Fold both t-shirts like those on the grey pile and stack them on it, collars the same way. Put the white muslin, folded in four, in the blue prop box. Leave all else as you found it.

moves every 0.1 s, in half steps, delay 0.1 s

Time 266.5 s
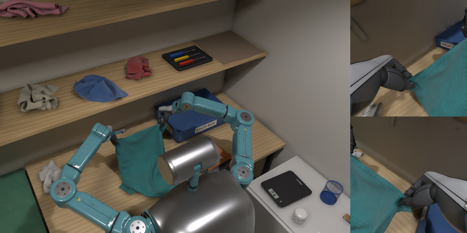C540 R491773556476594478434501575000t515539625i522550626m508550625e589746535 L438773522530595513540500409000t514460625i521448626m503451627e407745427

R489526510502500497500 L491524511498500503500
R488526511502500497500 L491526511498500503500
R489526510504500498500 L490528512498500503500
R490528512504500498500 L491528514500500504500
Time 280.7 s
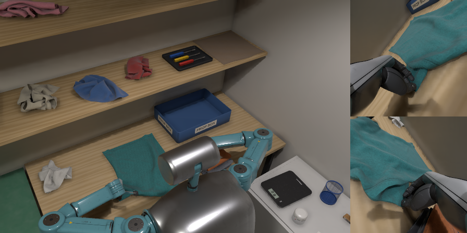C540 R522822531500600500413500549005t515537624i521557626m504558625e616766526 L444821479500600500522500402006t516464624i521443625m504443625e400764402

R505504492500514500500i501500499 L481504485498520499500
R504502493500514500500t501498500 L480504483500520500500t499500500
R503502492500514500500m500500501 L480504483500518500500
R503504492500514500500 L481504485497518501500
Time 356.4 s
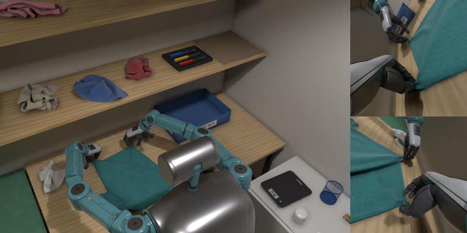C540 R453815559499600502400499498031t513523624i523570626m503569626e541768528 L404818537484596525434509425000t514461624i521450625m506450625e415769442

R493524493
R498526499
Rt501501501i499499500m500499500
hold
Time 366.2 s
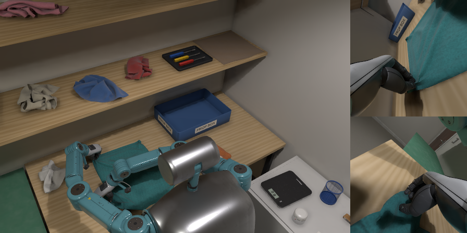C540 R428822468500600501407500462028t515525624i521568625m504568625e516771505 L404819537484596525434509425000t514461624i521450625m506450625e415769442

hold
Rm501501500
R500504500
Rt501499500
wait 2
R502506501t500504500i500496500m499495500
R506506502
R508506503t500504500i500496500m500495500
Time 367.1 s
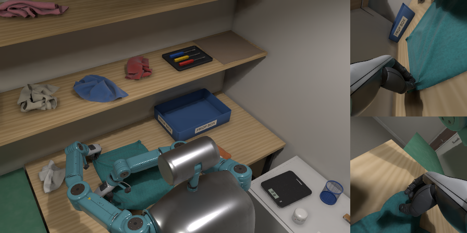C540 R428822468500600501408500462028t515525624i521568625m504568625e516771505 L404818537484596525434509425000t514461624i521450625m506450625e415769442

R507506504t500504500i500496500m500495500
R507506504t500504500i500496500m500495500
R507506504i500496500m500495500
R508506505t500504500i500496500m500495500
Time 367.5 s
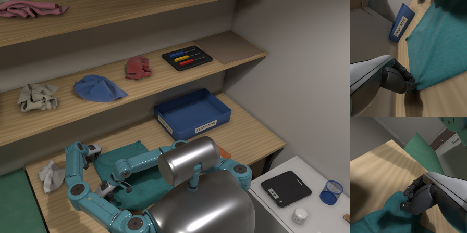C540 R429822468500600501408500462016t515531624i521563625m504561625e517771506 L404818537484596525434509425000t514461624i521450625m506450625e415769441

R508506505t500504500i500496500m500495500
R507506504t500503500i500496500m500495500
R505506503t500503500i500496500m500495500
R505506503t500504500i500496500m500495500
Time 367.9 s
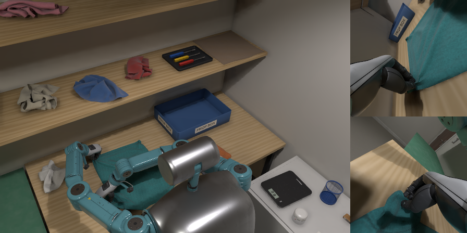C540 R430822468500600501408500462006t515536624i521558625m504555626e518771508 L404818537484596525434509425000t514461624i521450625m506450625e415769442

Ri500495500m500494499
Rt500504500i500495500m500494499
Rt500505500i500494500
Rt500503500i500494499m500495499
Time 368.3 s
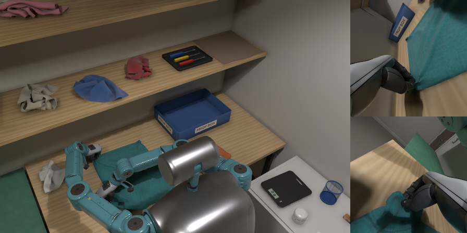C540 R431821469500600501408500462001t515537625i521554626m504551626e518771508 L404818537484596525434509425000t514461624i521450625m506450625e415769442

Rm500497499
Rt501517494i499489495m501493496
Rt503530487i498481491m502489494
Rt505539480i497475487m502485492
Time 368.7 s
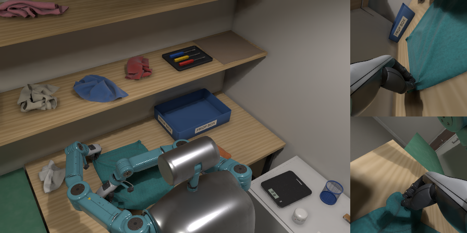C540 R431821469500600501408500462000t515537625i521552626m504550626e518771508 L404818537484596525434509425000t514461624i521450625m506450625e415769442

hold
R502506501
hold
hold
hold
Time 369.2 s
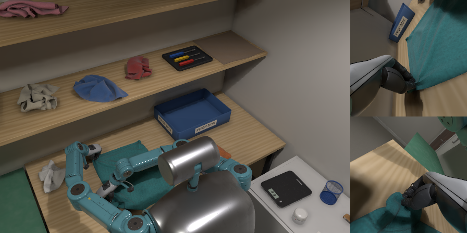C540 R431821469500600501408500462000t516538625i522552626m503548626e518771508 L404818537484596525434509425000t514461624i521450625m506450625e415769442

R502504501
R502492501 L500496500
R502480504502500497500 L500492500501502498500
R504468505500500496500 L502488501504502498500
R507464504500500496500 L503488502504500498500
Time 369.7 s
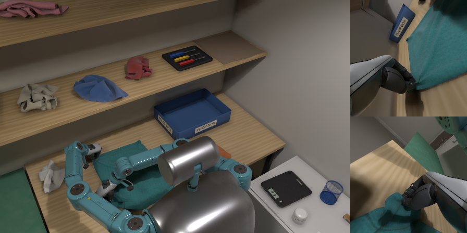C540 R431819469502600502408502462000t516538625i522551626m504548626e518770508 L404817537485595526434510426000t514461624i521450625m506450625e415769441

R508462505503500495500 L503488502504500498500
R512460507503500495500 L505486503504502498500
R518460509503500495500 L508486503505502496500
R522460514503500495500e511458516 L510488504505500496500
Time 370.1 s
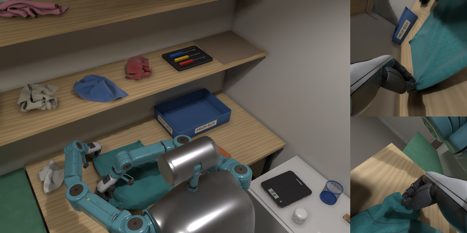C540 R434810471505600503408506462000t516538625i522551626m504548626e518765509 L405814538487595529434513426000t514461624i521450625m506450625e414769441

R525462516503500495500e514450519 L510490506505500496500
R530466519504500493500e517458518 L512488507505502496500
R535470520503500492500e519470519 L515488510505502496500
R537472523503500492500 L515490510503500495500
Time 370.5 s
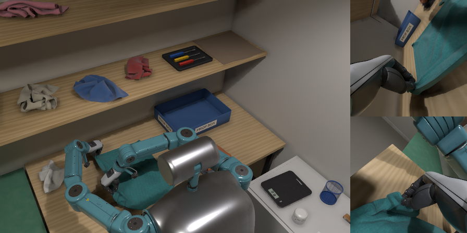C540 R440802474509599506408511462000t516538625i522551626m504548626e521756513 L408812539490594532434518427000t514461624i521450625m506450625e414769440

R541476526504500493500 L517494511504500493500
R542480527504500493500 L517494511506502494500
R545486526503500495500 L519498512504502493500
R546494529503500495500 L519498512504502493500
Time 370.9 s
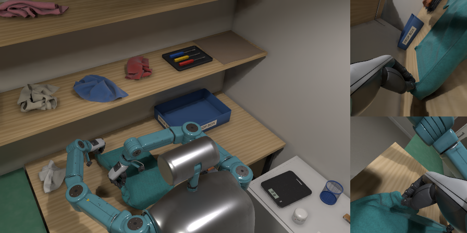C540 R449798480513599509409516463000t516538625i522551626m504548626e527752518 L412810541494593536434523429000t514461624i521450625m506450625e414770441

R547500530503500492500 L519502512503502495500
R546504529503500492500 L519502512503500495500
R544510528504500493500 L519504512504500493500
R542514527504500493500 L517506511503502492500
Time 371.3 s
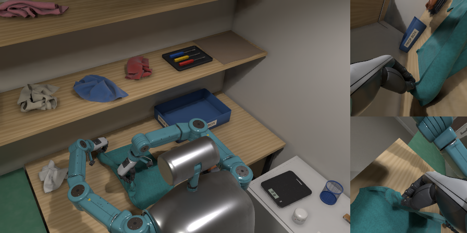C540 R459798486517598511409520463000t516538625i522551626m504548626e534752524 L416810544499593538435528430000t514461624i521450625m506450625e416771442

R540520523504500493500 L515508510503502492500
R538526522503500492500 L515510510503502492500
R534530521503500492500 L514512509503502492500
R529532518504500493500 L512514507503502492500i498523488
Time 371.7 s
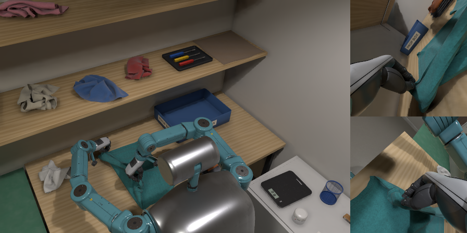C540 R468802491522597513410525464000t516538625i522551626m504548626e541753528 L419812546505592540435533431000t514461624i521450625m506450625e418774444

R524534515504500493500 L508514505503500492500
R519536512504500493500 L506514506502500494500t505464482
R514536509504500493500 L504514505502502494500m499511494
R510536506503500495500 L502514504502502494500
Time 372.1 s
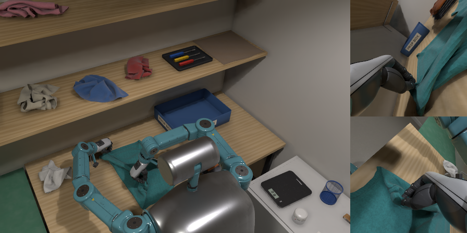C540 R473810495526595517412531465000t516538625i522551626m504548626e544756530 L421815548510591541437537432000t514461625i521451625m506450625e420776446

R505534503502500497500 L502514501500502493500t506464481
R503532502502500497500 L502512501
R502520501 L502506501499500497500
hold
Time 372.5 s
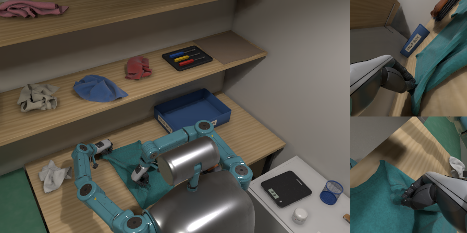C540 R474817495529594518413534465000t516538625i522551626m504548626e544760530 L422818548514590541438540433000t514460625i521451625m506450625e423778449

L500500500
hold
hold
R495486497499500502500 L497496498501500503500
R491472492498500503500 L493492496501498506500
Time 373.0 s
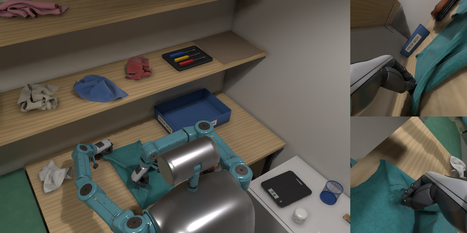C540 R474817495529594518413534465000t516538625i522551626m504548626e544760530 L422818548514590541438540433000t514460625i521451625m506450625e423778449

R486466489497500505500 L490488494500498507500
R483466489496500507500 L488490493499498509500
R480466487495500508500 L488490493499498509500e485484486
R476466485496500510500 L486492491499498509500
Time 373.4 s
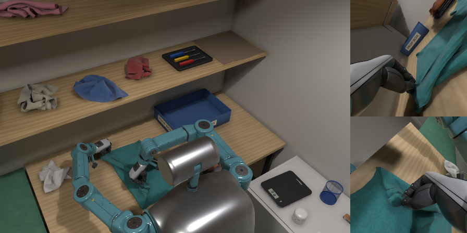C540 R470810493525596515411529464000t516538625i522551626m504548626e543758529 L420816547508591541436536432000t514460625i521452625m506450625e420777446

R473470483496502510500 L483492489497498508500
R470474481494502510500 L481498488496498510500
R464478478493500512500 L481498488495498511500
R459480474493500512500 L481498488495498511500
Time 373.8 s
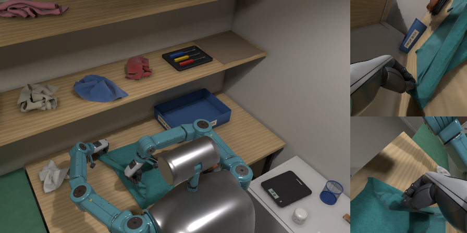C540 R464804489518598511409521464000t516538625i522551626m504548626e540756528 L416814544502592539435531430000t514460625i521452625m506450625e417774443

R458484473493500512500 L480498487495498511500
R458488473493500512500 L480500487494498510500
R458496473493500512500 L481502488494498510500
R456504472494500510500e473506483 L483502489495498508500
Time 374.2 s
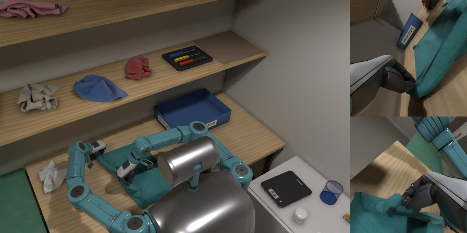C540 R455800483510599506408511463000t516538625i522551626m504548626e535757525 L411814541494593535434522428000t513460625i521452625m506450625e415772441

R456512472495500508500 L484504492494498506500
R458516473496500507500 L485508490494498506500
R463520477496500507500e477504481 L488508493494500506500
R466522479497500508500e482496484 L488508493494500506500
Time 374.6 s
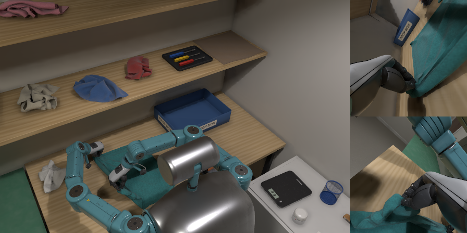C540 R445803477504600502407505462000t516538625i522551626m504548626e529759521 L408816539489594531434516426000t513460625i521452625m506450625e414771440

R473524483497500508500e485502486 L492506495495500504500
R480526487e489512488 L493508496495498504500
R485528490e489516491 L495506497
R490528494e491516492 L497506498
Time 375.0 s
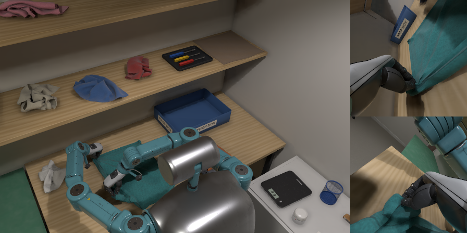C540 R440808474501600500407501462000t516538625i522551626m504548626e526760517 L406817538485595527434511426000t513460625i521452625m506450625e415770441

R493518496e496510495 L496504500499500502500
hold
R500502500
hold
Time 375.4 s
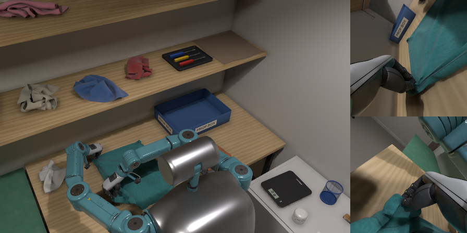C540 R439812473500600500407500462000t516538625i522551626m504548626e524762516 L405818538485595527434510425000t513460625i521452625m506450625e415770441

hold
R493502496
R485504490 L498500499498500499500
R479508484 L497502498
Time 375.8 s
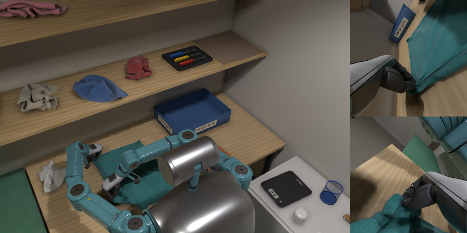C540 R437812472500600500407500462000t516538625i522551626m504548626e524762515 L405818538485595527434510425000t513460625i521452625m506450625e415770441

R476510482499498502500 L497502498497500501500
R476514482 L495502497
R475516484 L495502497
R476516485 L495504497
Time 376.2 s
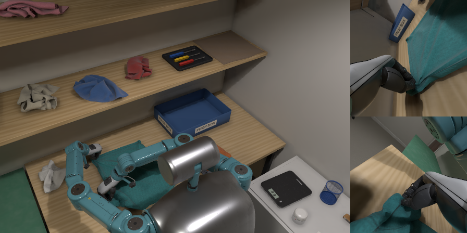C540 R432815469500600500408500461000t516538625i522551626m504548626e520764511 L405818537485596525434509425000t513460625i521452625m506450625e415769442

R478518486 L495504497
R483518489 L497504498
R486516491 L497502498
R492510495 L498502499
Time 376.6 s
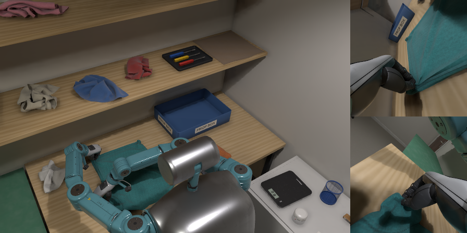C540 R428818466500600500408500462000t516538625i522551626m504548626e516767506 L404819537485596525434509425000t513460625i521452625m506450625e415770441

hold
hold
hold
hold
R506492506501500498500 L502496501
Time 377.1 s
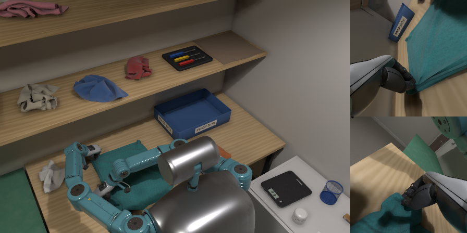C540 R427819465500600500408500462000t516538625i522551626m504548626e515768505 L403819536485596525434509425000t513460625i521452625m506450625e415770441

R512484510 L503494502501500498500
R519480512502500497500 L505492503
R519480512 L505492503504500498500
R520480513500500496500 L507492504
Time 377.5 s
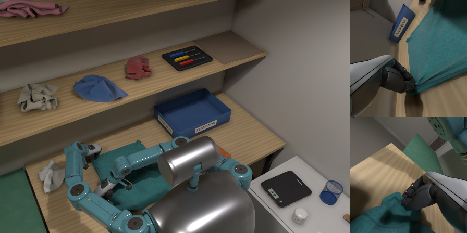C540 R430816468501600501408502462000t516538625i522551626m504548626e517766507 L404818537485595526434510425000t513460625i521452625m506450625e415770441

R524478515502500494500e513476517 L508494503504500498500
R525478516503500495500 L510492504504500498500
R527480517503500495500 L508492505504500498500
R527480517503502495500 L510492506504502498500
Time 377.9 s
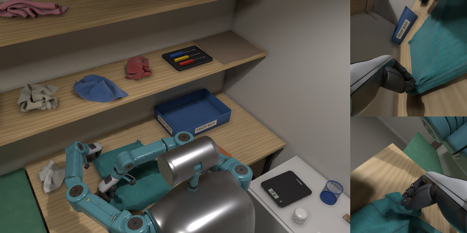C540 R436811471504600503408505462000t516538625i522551626m504548626e519761511 L406816538487595529434513426000t513460625i521453625m506450625e414770440

R529480518503500495500 L512494507505502496500
R530482519503500495500 L514494509503500495500
R532484520503500492500 L514494509504500493500
R534484521504500490500 L515494510506502494500
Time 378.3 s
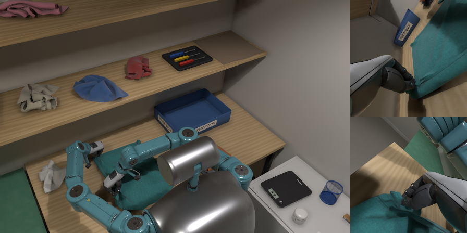C540 R442807475508600505408509462000t516538625i522551626m504548626e524758515 L409814540490594531434518427000t513460625i521453624m506450625e414770441

R536484522505500492500 L515496510506502494500
R536488522505500492500 L517496511504502493500
R536492522505500492500 L515498510504500493500
R536498522505500492500e523486517 L514500509504500493500
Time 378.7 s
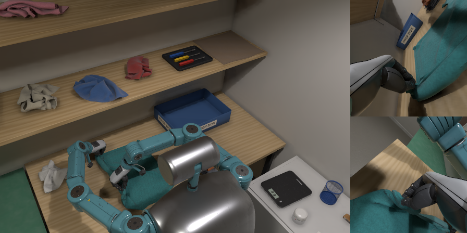C540 R450805480514599509409516463000t516538625i522551626m504548626e528755519 L412813542495593535434523428000t513460625i521453624m506450625e415772441

R536506522504500493500e523488517 L510502506505502492500
R536514522503500492500 L510504506504502490500
R534516521504500490500 L510506506504502490500
R532518520505500492500 L508508505504502490500
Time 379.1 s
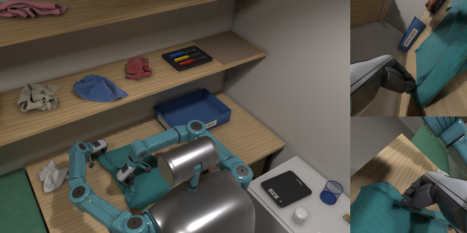C540 R458806485519597512410522463000t516538625i522551626m504548626e533753523 L415814544501592538435530430000t513460625i521453624m506450625e416774442

R530520519505500492500 L507508504503502492500
R529520518504500493500 L508506505503502492500
R529520518503500495500 L510506506503502492500
R525520516503500495500 L508506505502500494500
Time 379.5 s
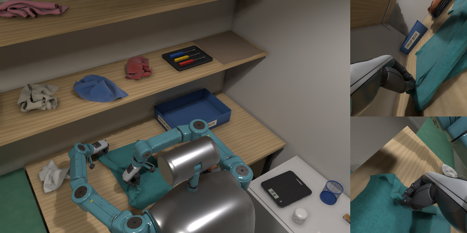C540 R464810489524596515411528464000t516538625i522551626m504548626e536754525 L417815545507591540436535431000t513460625i521453624m506450625e418776444

R524520515503500495500 L508506505502500494500
R523518512503500495500 L507506507502502494500
R523518512503500495500 L507506507502502494500
R519518512 L507506507500500496500
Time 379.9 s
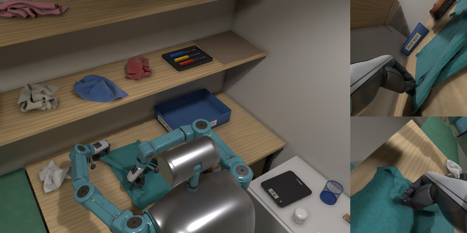C540 R470814492527595517412532465000t516538625i522551626m504548626e540756528 L419817546512590541437539432000t513460625i521453624m506450625e421777446

R515516510502500497500 L507506504500500496500
R510510506 L503502502499500497500
hold
hold
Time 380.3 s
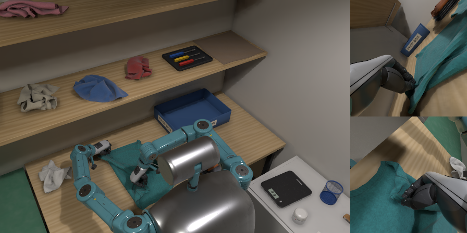C540 R472817494529594518413534465000t516538625i522551626m504548626e542757529 L420818547514590541438540432000t512460625i521454624m506450625e422778448

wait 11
R503502502 L499502497
R508504505 L497504493
R512504507 L495506490
R512504507 L494506487
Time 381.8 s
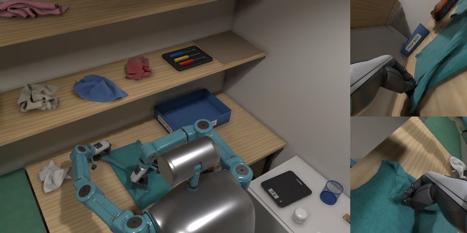C540 R473817495529594518413534465000t516538625i522551626m504548626e543757529 L420818546514590541438540432000t512460625i521454624m506450625e422778447

R512504507e515496507 L496506488
R510504506498500499500e513496506 L496506491500502500500
hold
R502502501
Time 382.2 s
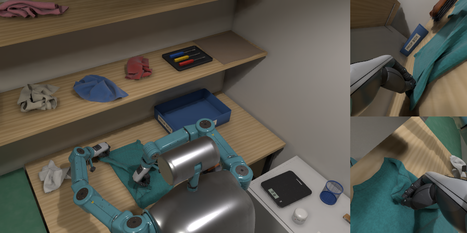C540 R476818496529594518413534465000t516538625i522551626m504548626e546757530 L419819544514590541438540433000t512460625i521454624m506450625e420779445

hold
hold
R497488498498500503500 L500496500500498504500e490492494
R492476497496500510500 L499492502499498509500e486486491
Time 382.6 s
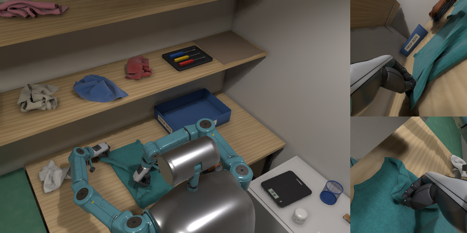C540 R476818496529594518413534465000t516538625i522551626m504548626e546757530 L419819544514590541438540433000t512460625i521454624m506450625e420779445

R489470495495500511500 L499490502498498511500
R488468493493500512500 L499488502495498511500
R486466491493500512500 L499486502494496513500
R485464490491500514500 L499486502495496516500
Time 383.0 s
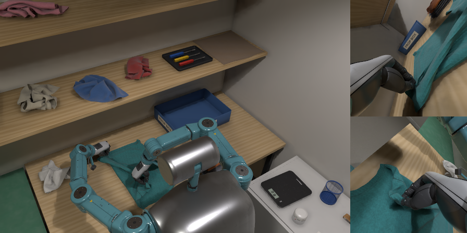C540 R473812495521597513410525463000t516538625i522551626m504548626e548756531 L418817544506592538436533431000t512460624i521454624m506450625e418776443

R483464489491500514500 L499486502495496516500
R480466487490500515500 L499484502495498516500
R478464486490500515500 L499484502492498516500
R478464486490500515500 L500484500492498516500
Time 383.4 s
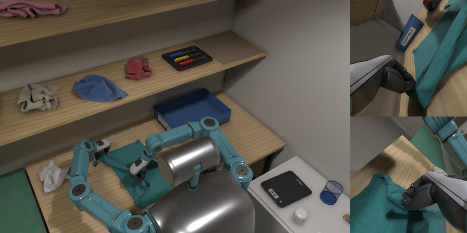C540 R469804492511599507408513462000t516538625i522551626m504548626e549756532 L418814544494594535434522428000t512460624i521455624m506448626e416771443

R475462484490500515500 L502482501492498516500
R472462480490500515500e497490498 L500480500490496515500t508465482
R471462479490500515500e490494496 L499480502490496515500
R470466481490500515500e490500496 L499482502490496515500m499514493
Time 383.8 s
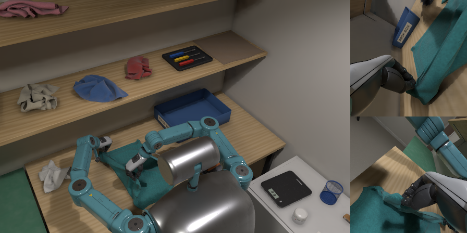C540 R463796488500600500408500462000t516538625i522551626m504548626e549755532 L417810544482594528434510425000t512459624i521455624m506448626e416765444

R470474481489500517500 L497488501490498515500
R470480481490500515500 L497490498490498515500
R471492482491500514500 L494496498491498514500
R471504482491500514500 L490504496493498512500
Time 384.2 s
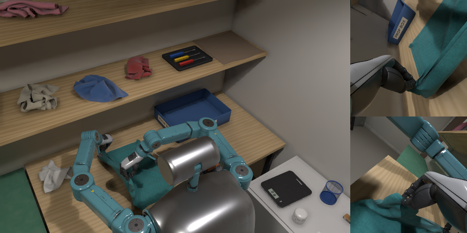C540 R456791484489599493408487462000t516538625i522551626m504548626e546756531 L416807544471593521435497424000t512459624i521455624m509447626e418760446

R475514484493500512500 L485514493494498510500
R476520485495500511500 L483522489494498510500
R476526485495500511500 L480526487495498508500
R478532486495500508500 L476528485495498508500
